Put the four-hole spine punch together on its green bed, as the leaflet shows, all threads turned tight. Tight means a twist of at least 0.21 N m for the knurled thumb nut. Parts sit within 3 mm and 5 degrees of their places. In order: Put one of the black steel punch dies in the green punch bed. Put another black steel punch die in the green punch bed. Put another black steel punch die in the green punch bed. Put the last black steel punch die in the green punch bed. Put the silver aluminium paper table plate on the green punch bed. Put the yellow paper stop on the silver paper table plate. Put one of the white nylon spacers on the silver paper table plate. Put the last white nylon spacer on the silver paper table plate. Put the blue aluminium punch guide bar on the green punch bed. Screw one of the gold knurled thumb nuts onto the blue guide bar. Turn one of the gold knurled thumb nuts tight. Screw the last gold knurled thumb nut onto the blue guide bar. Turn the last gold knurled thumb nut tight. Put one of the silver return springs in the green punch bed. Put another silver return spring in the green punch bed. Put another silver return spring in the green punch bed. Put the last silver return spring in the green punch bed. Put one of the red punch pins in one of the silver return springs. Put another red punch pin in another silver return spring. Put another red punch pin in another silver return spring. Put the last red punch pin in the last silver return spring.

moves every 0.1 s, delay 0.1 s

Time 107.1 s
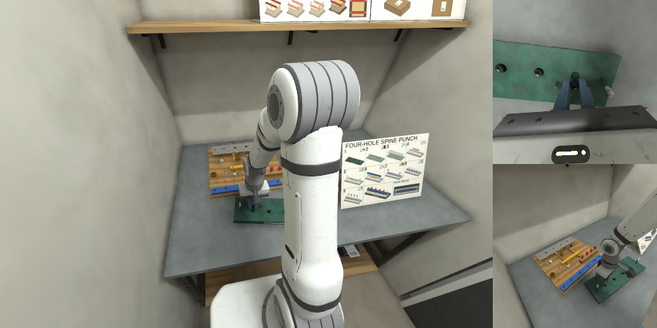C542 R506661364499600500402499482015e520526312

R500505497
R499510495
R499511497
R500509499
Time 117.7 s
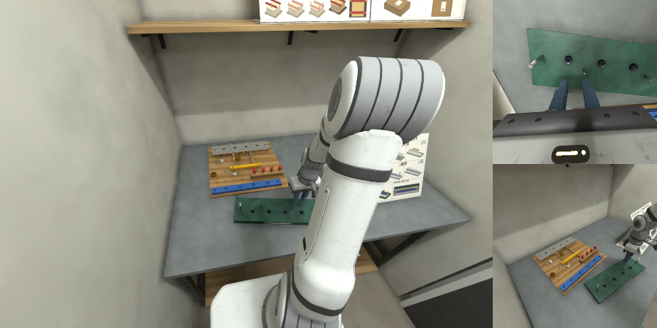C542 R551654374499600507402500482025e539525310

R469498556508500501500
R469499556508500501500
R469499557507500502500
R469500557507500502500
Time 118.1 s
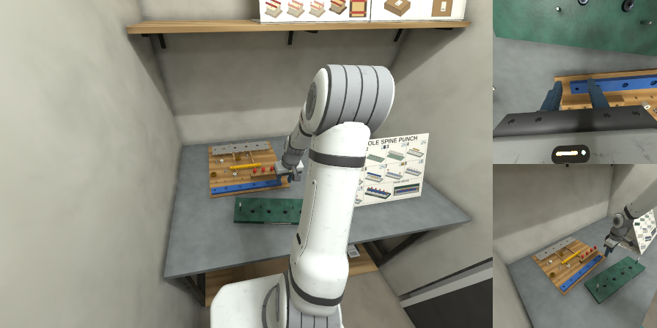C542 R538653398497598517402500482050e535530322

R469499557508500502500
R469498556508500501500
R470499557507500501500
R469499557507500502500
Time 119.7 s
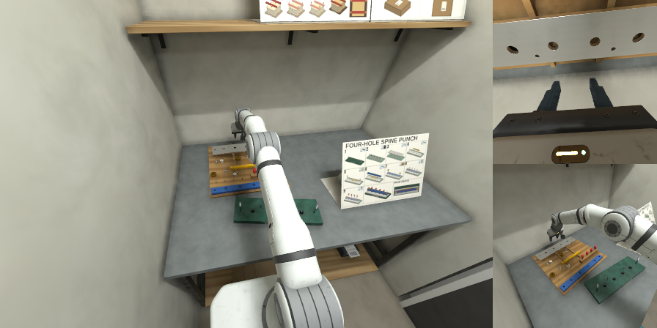C542 R487655489490585553402500482050e511592368

R498524505
R500516501
hold
hold
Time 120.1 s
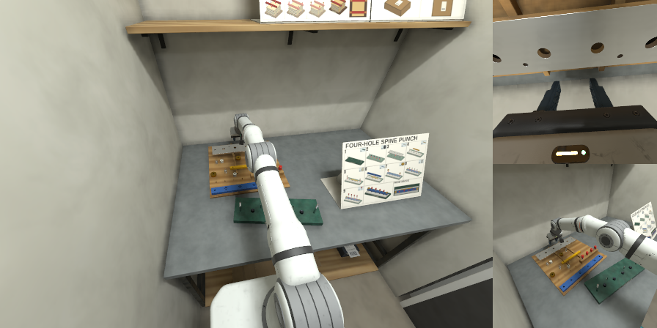C542 R486662490490584553402500482050e511598369

R500500499
hold
hold
R500507500
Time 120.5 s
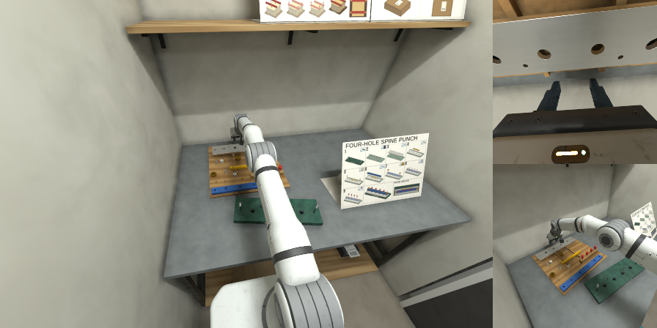C542 R486662490490584553402500482050e511597369

R500514499
R501515497
R501509495
R502503492
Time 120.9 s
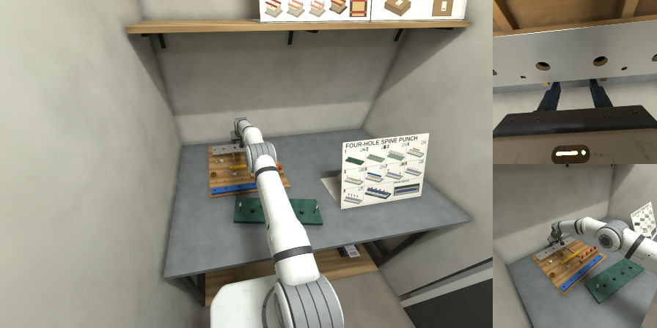C542 R486667489490584553402500482050e511597369

R502502489
R502501487
R502501487
R502501487
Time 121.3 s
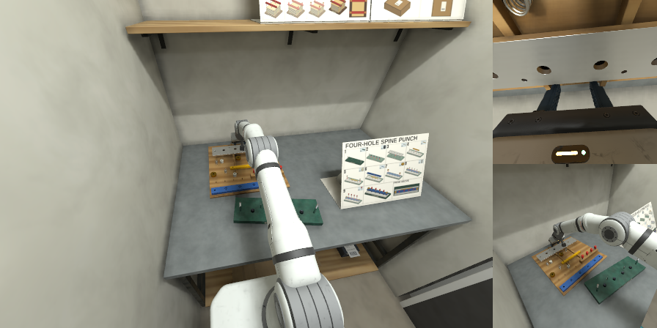C542 R487667485490584554402500482050e511588367

R502501488
R501501492
hold
hold
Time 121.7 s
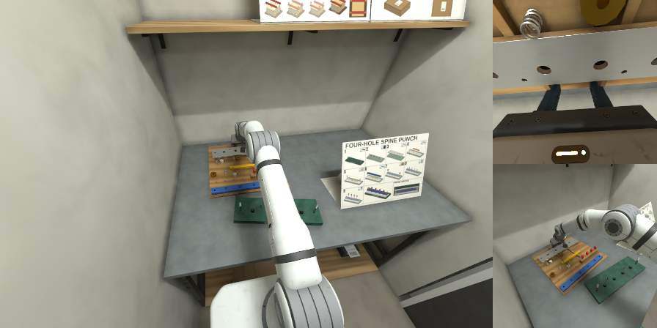C542 R488667481490584554402500482050e511584365

hold
R500490499
R501479498499501501500
R501476495497507504500
R502484493494515508540
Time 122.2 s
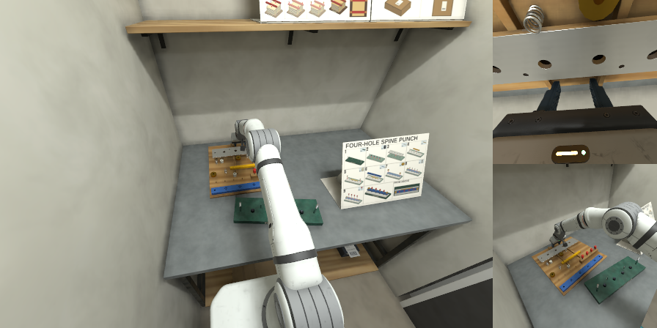C542 R488662481490584553401498484050e512580364

R502491493490524512540
R502495492487531514540
R502497491486534514540
R502498490487536513500
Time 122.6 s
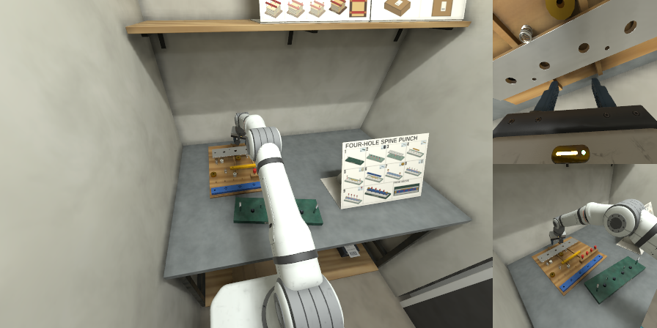C542 R489659477492590542405481524066e512582365

R503498490487537512500
R502499490487537511500
R502500491487538509500
R502500491487538507500
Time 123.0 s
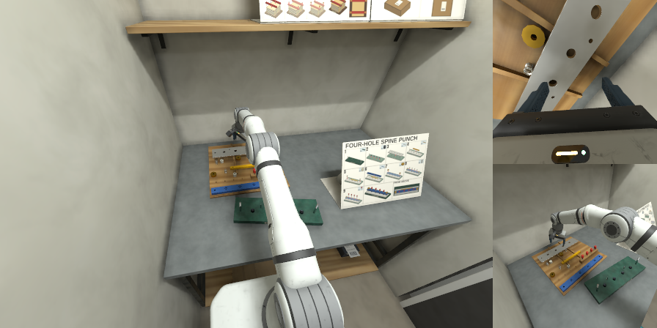C542 R490658473495596527436476573092e511591367

R502501489489534505500
R502503488491528504500
R502506491495518502500
R501511497498508501500
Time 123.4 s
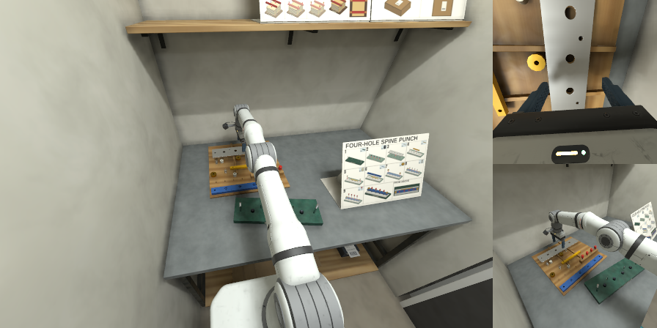C542 R491659469497599513479486597092e511599370

R500508500
R500504500
hold
hold
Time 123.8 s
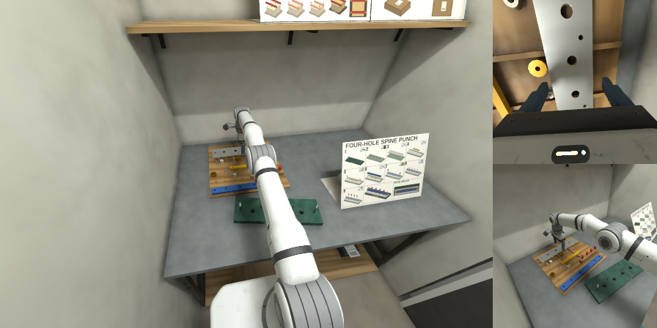C542 R491662468498599513482487598092e511600370

R501507500
R501513499499500500500
R500516499
R500514500
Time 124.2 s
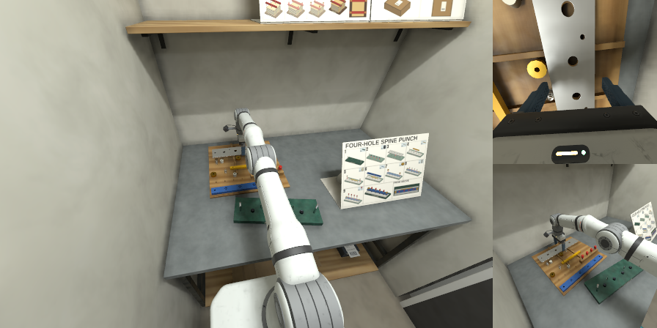C542 R491666468498599512482488598092e511603370

R500508500
hold
hold
R500499499500500500477
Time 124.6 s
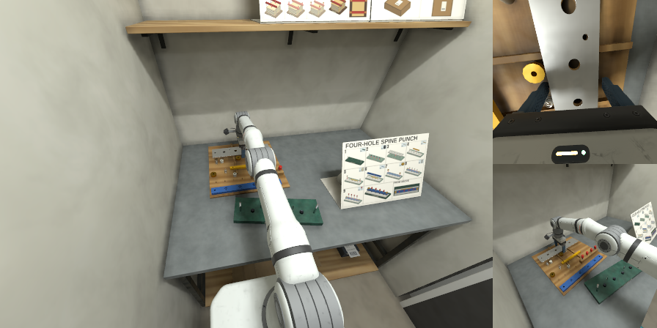C542 R491669468498599512482488598092e511604370

hold
R500499500
hold
hold
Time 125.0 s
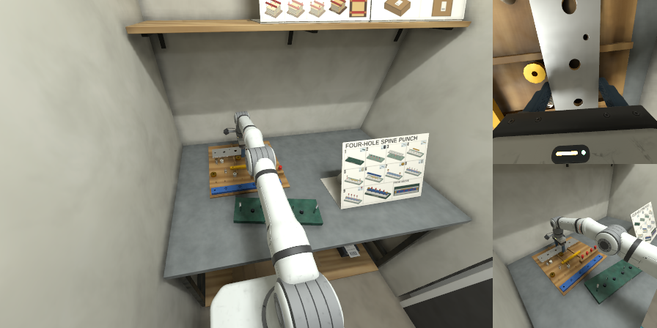C542 R491669468498599512482488598080e511603370

hold
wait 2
R500487500
R501475499
R503468492
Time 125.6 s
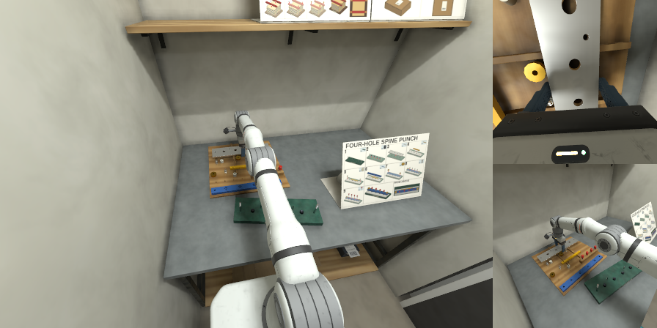C542 R491664468498599511482488598080e511601369

R505469483
R508476472500501500500
R510484464500503500500
R512489458500504500500
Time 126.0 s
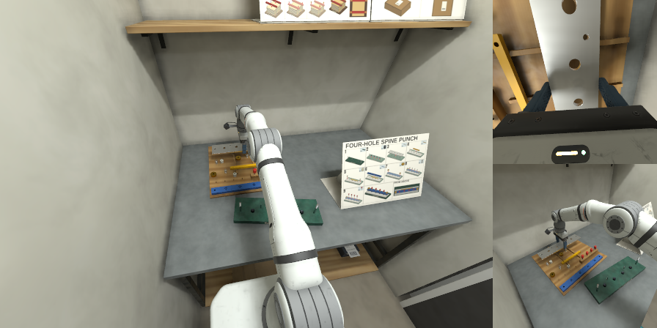C542 R494656457498599512484488598080e513575362

R514491452500503500500
R515492448499503500500
R515492446499503500500
R515492447499503500500
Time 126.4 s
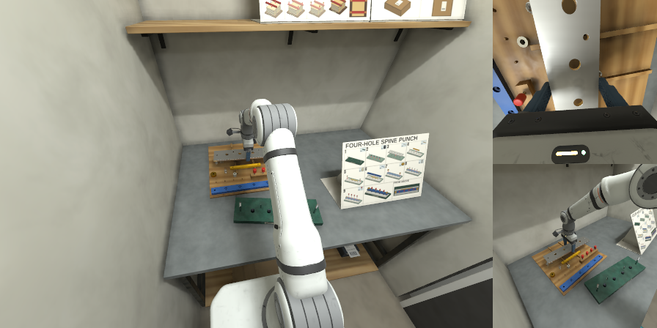C542 R500653436498599512489487599080e517552347

R515492447499504500500
R515492447499504500500
R515492448499503500500
R515492448499503500500
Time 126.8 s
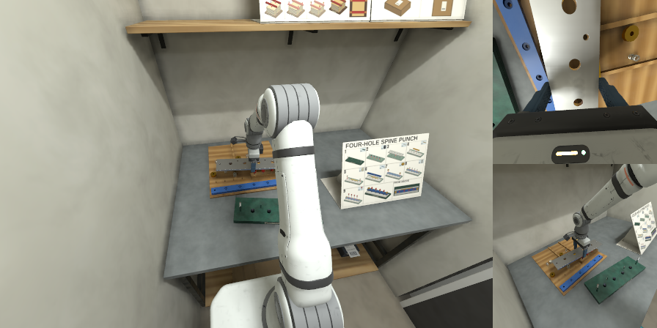C542 R507650413499599512495488599080e521537332

R515493448499503500500
R515493448500504500500
R515493449500504500500
R513496454499504499500
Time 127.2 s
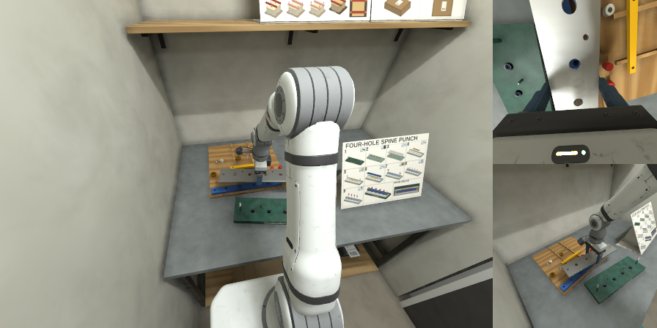C542 R514648391499599512500488599080e525527316

R510501464
R506505477
R503503490
R501500498
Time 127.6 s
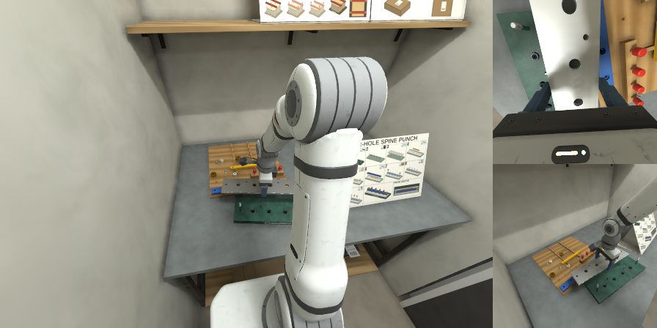C542 R517650380500599511502489599080e526525309

hold
hold
R507498491
R514499482
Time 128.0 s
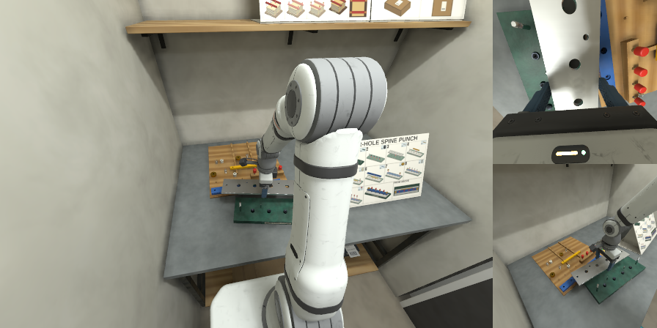C542 R518650379500599511502489599080e526524308

R519499475
R520499474500500501500
R520499474
R520499474
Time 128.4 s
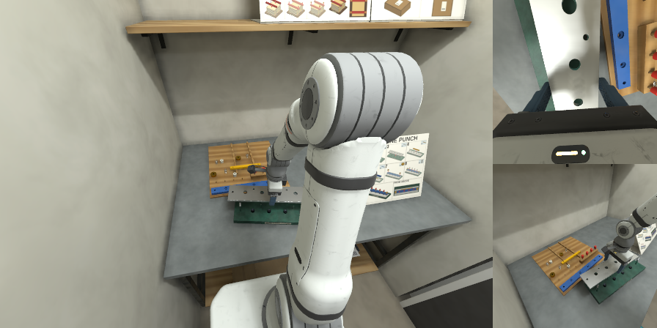C542 R527650369499599512502488599080e530522301

R517501477
R513503483
R507507491
R502510497
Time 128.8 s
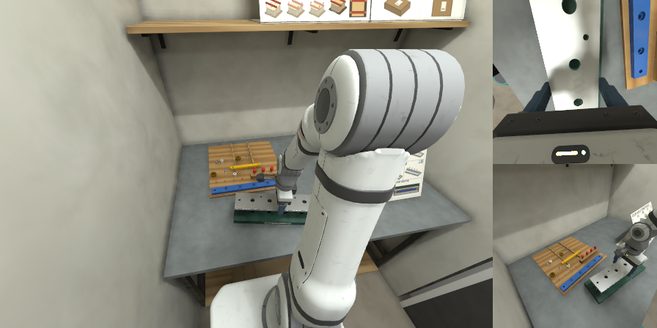C542 R533653361499599512502488599080e531521298

hold
R500501500
R500498499
hold
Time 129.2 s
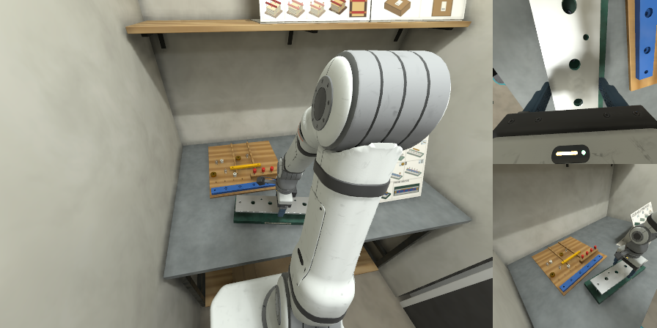C542 R533655361499599511502489599080e531521300

R500499500
R500503500
R500507500
R500509500
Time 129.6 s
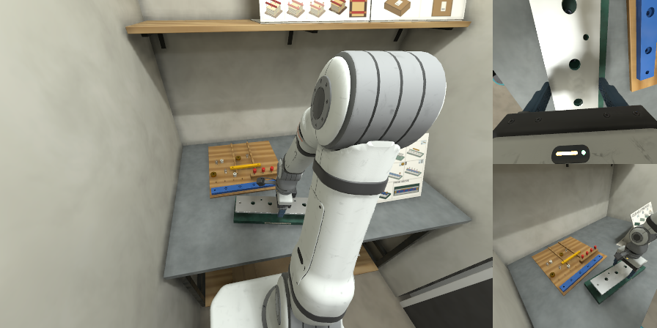C542 R533657361499599511502489599080e532522302

R500509499
R500505499
hold
hold
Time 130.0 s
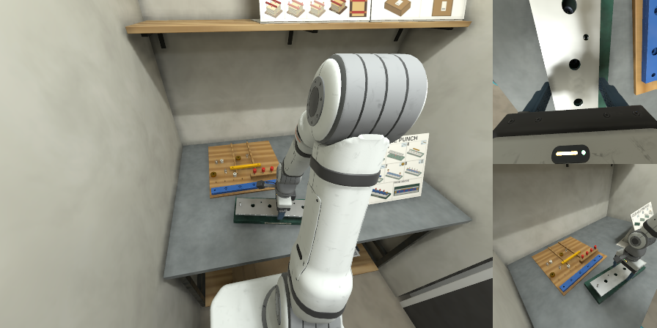C542 R533660361499599511502489599080e532523305

R500503499499500500500
R500508499498500500500
R500510500497500500500
R500509500497500500500
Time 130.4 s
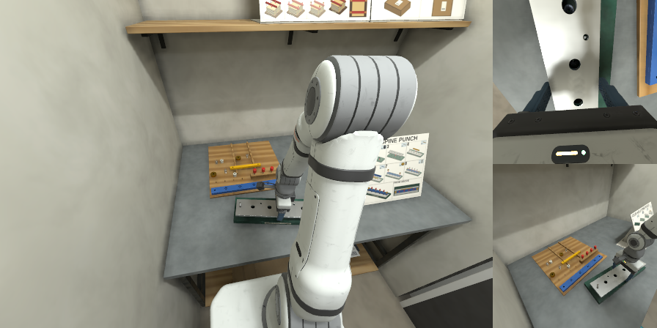C542 R533663361499600509502491600080e532524309

R500509500497500500500
R500510500498500500510
R500506499499500500507
hold
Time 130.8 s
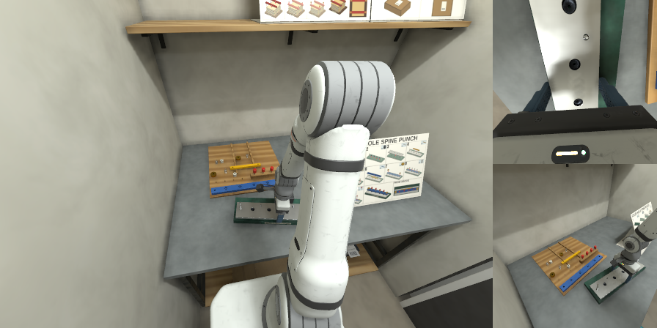C542 R533667361500600505502495600087e532526314

hold
hold
hold
R500489501
R498478504
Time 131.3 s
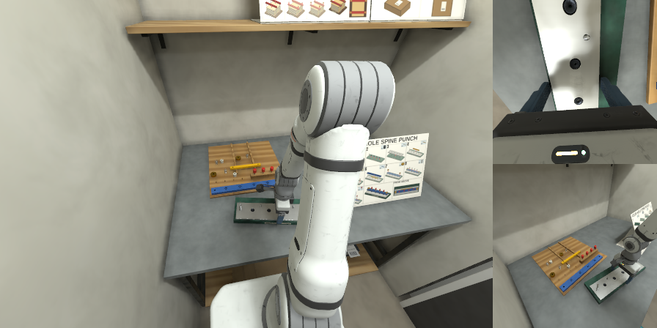C542 R533666361500600505502495600087e532526312

R492476515500499500500
R486480529499498500460
R480487543499496500460
R476492551499495500460
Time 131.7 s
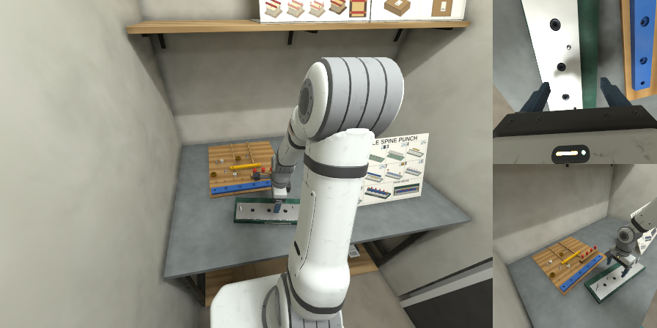C542 R527657373500600505499495600078e529525312

R474494554499495500460
R473494554499495500461
R473494553499496500500
R474495553499496500500
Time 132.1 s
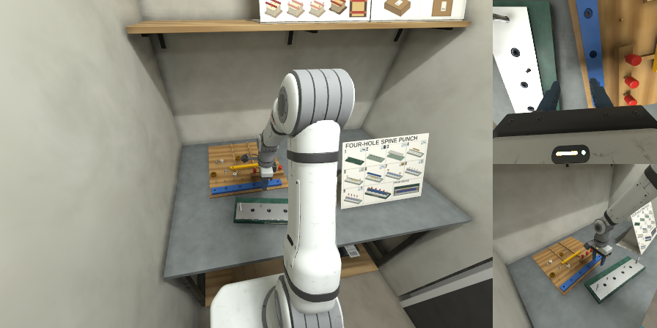C542 R515654396500600502492498600042e524533326

R474495554500495500500
R474494554500495500500
R474495553499495500500
R476498550499495501500
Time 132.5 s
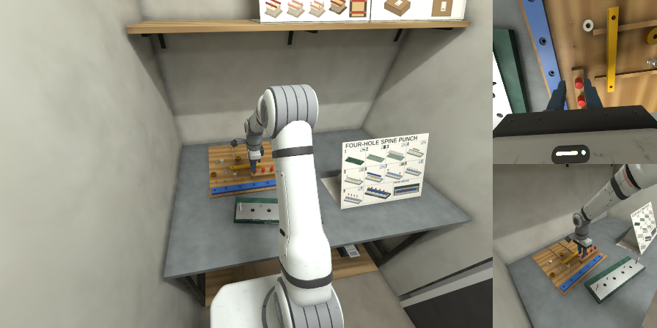C542 R504652419500600500485500599030e518545341

R481506540500496501500
R487513528
R493519514
R497522504
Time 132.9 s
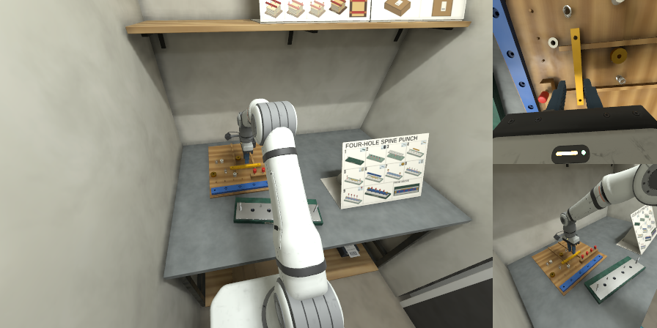C542 R497657432500600500481500598030e515556350

R500515500
hold
hold
hold
R500500500
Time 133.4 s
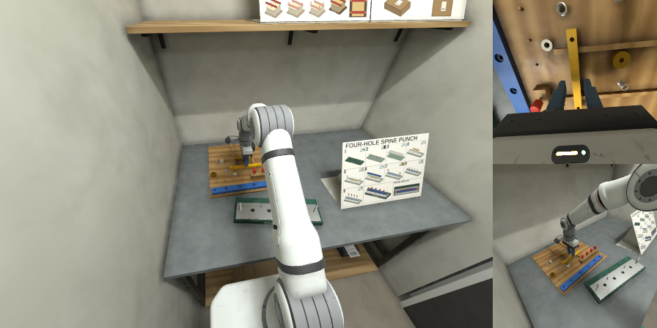C542 R497661432499600500481500598030e514558352

R500502500
R499510500
R499518501500500499500
R499517501
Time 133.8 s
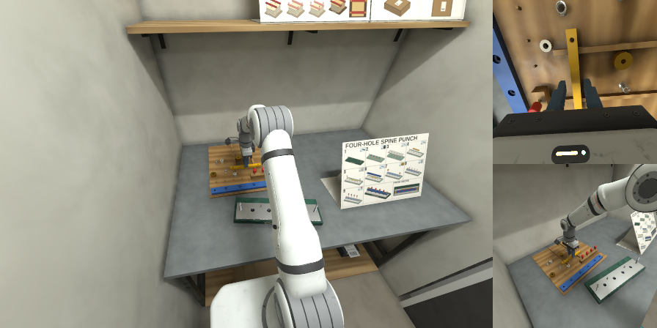C542 R497665432500600500481500598030e514560353

R500511500
R500505499
R500501500
hold
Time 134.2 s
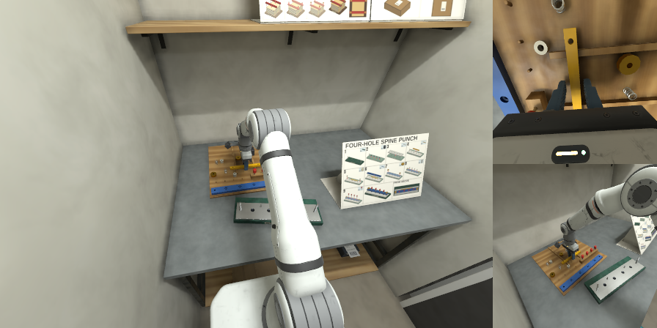C542 R497668432500600500481500598030e513562354

R500499500500500500478
hold
hold
hold
hold
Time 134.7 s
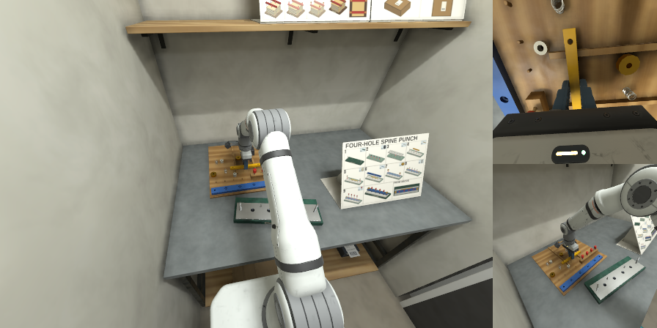C542 R497668432500600500482500598016e513562354

hold
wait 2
R500487500
R500475500
R502468497
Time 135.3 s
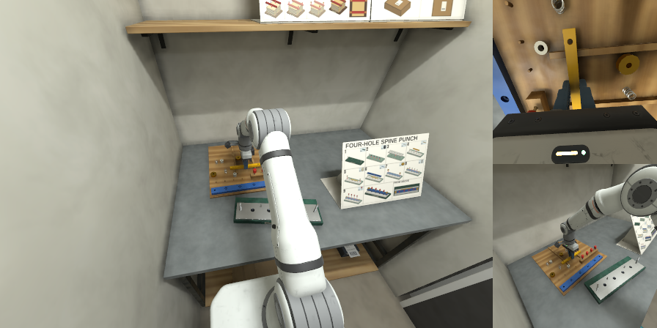C542 R497665432500600500482500598015e514559352

R505470492
R513478479500502500500
R520486465500504500500
R526494454499505500500
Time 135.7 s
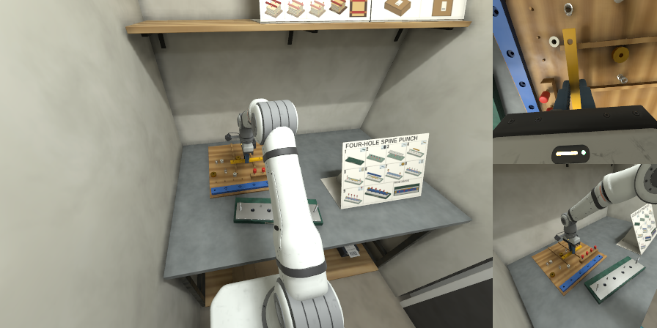C542 R501654426500600501483499599015e517548344

R530499449499505500500
R531501447499505500500
R531501447500505500500
R531501447500506500500
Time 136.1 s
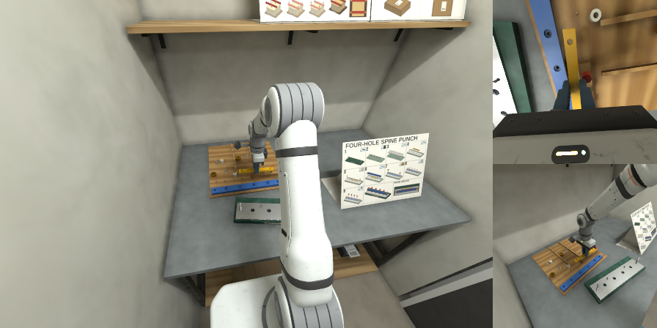C542 R514653404500600500491500600015e524536330

R531501447499506500500
R529501449499506500500
R527503454499506500500
R521507464
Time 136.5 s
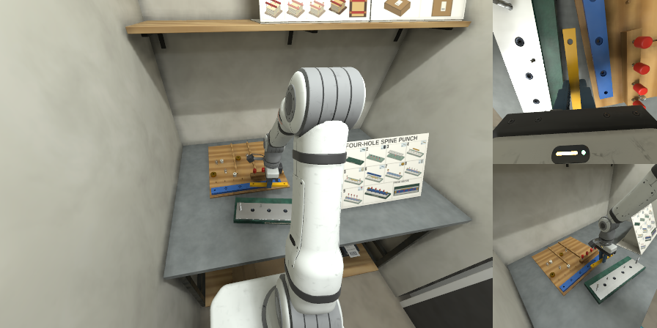C542 R527654382499600501500499600015e530528317

R514510476
R507507488
R502503497
hold
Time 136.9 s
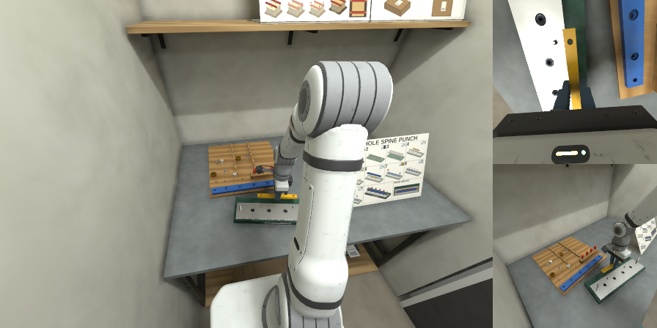C542 R532657373499600500502500600015e531527315

hold
R500500500
hold
R500500498
R500501492
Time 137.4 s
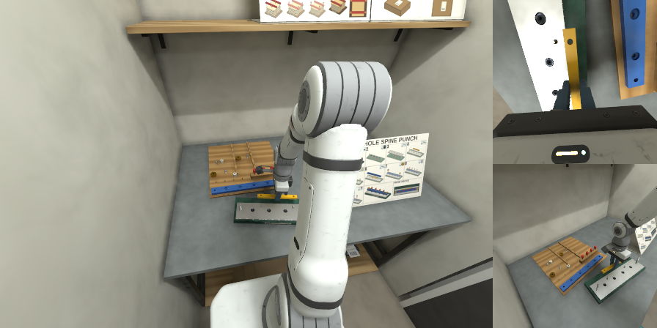C542 R532658373500600500502500600015e531527315

R500503485
R500506483
R499508486500501499500
R499510493
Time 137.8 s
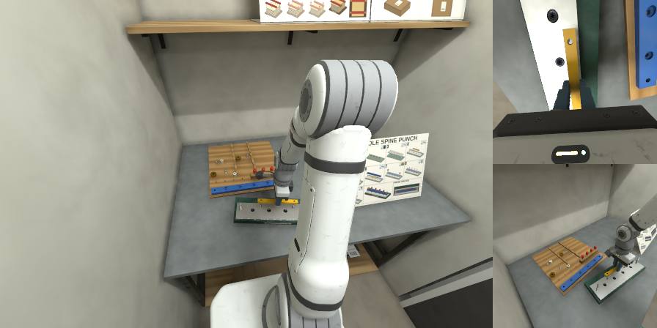C542 R532660367500600500502500600015e531526313

R500511497500500500500
R500511500
R500510500
R500506500
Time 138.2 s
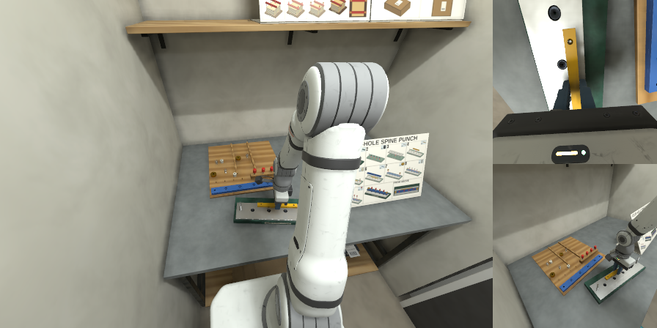C542 R532665366500600500502500600015e531528317

hold
R500500499
hold
R500500500500500500510
R500500500500500500508
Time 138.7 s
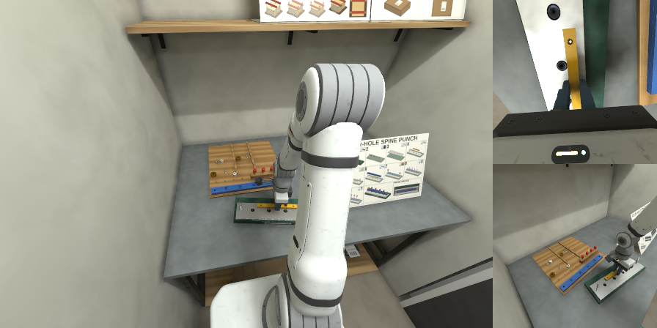C542 R532666366500600500502500600015e531528317

hold
hold
R500498500
R499489501
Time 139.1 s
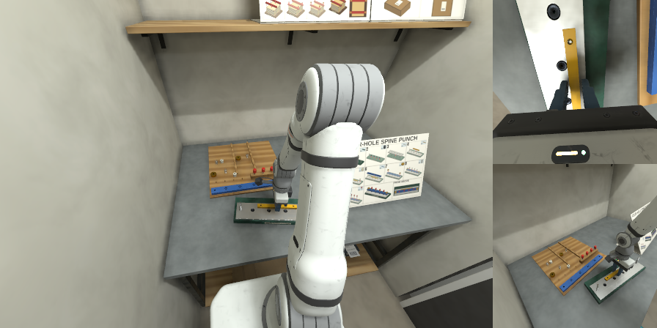C542 R532666366500600500502500600023e531528317

R497480503500499500500
R491480510500496500500
R483486519500490500506
R473493530499479500500
